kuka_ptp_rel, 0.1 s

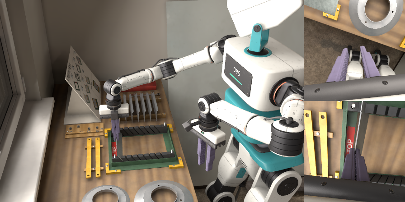R joints 58 30 -53 63 60 -92 -55, 573 -272 70, 0 5 -100, -98 21 1, 1. L joints 108 50 -106 129 -82 81 94, 341 180 218, -1 0 -100, 30 -95 0, 31. Torso joints 375. Base. Camera 837 1142 1135, -25 -82 -52, -95 30 -1

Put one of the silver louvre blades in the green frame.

R: PTP_REL {A1 -0.09, A2 -0.31, A3 -0.55, A4 0.21, A5 -0.58, A6 -0.18, A7 0.42}
R: GRIP(0.2)
